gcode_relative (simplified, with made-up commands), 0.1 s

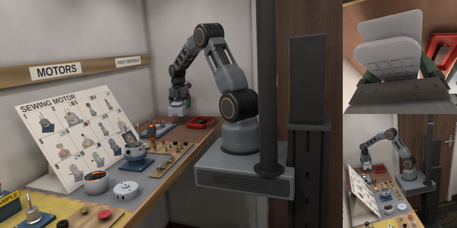R 440 -287 950, 1 -1 -100, -100 -3 -1, 83. Base. Camera -159 949 1230, 46 -86 -23, -89 -45 -10

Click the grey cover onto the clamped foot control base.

G91 G1 X5.5 Y20.4 Z5.3 A0.0 B0.0 C-0.3 S73.4
